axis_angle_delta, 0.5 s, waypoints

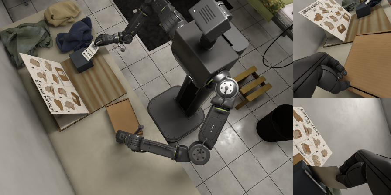R 404 -514 958, 82 -33 -47, 50 1 87, 0, tips 13 35 104, 17 44 106, 4 44 105, -10 36 101, -23 40 92. L 541 79 947, -18 -6 -98, -62 78 7, 12, tips 12 -27 104, 17 -51 106, 3 -51 105, -10 -52 102, -23 -54 92. Base. Camera 602 325 2189, -21 -28 -94, -85 53 3

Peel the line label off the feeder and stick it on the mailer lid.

right position: -0.3 8.0 4.9; rotation: 0.77 0.60 -0.21 0.3; thumb: 0.0 0.8 -0.3; index: -0.1 -0.8 -0.3; middle: 0.0 -0.3 -0.1; ring: 0.1 0.1 0.1; little: 0.0 0.0 0.0
left position: 0.0 0.0 0.0; rotation: -0.96 -0.23 -0.13 0.1; gripper: 1.1; thumb: 0.0 -0.1 0.0; index: 0.0 0.1 -0.1; middle: 0.0 0.0 0.0; ring: 0.0 0.0 0.0; little: 0.0 0.0 0.0
base: 0.0 0.0 0.0
